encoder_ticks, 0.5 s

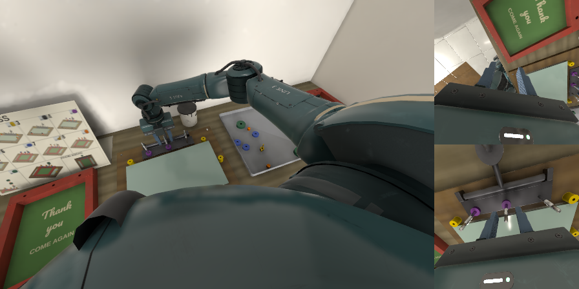R joints 80 12 -99 66 -95 77 -116, 536 -48 887, 1 -1 -100, -15 -99 0, 38. L joints 91 87 -85 129 -85 96 -92, 317 351 1044, -1 1 -100, 71 -71 -1, 45. Torso joints 446. Base. Head -31 53. Camera 93 -38 1365, 52 -31 -80, -51 -86 0
2963,2186,926,2803,966,2919,727,38,3086,3037,1086,3519,1076,3139,996,45,446,0,0,2048,1696,2651

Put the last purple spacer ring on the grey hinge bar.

3057,2359,968,3006,1013,3007,827,38,3086,3036,1086,3520,1076,3140,996,45,445,0,0,2048,1697,2651
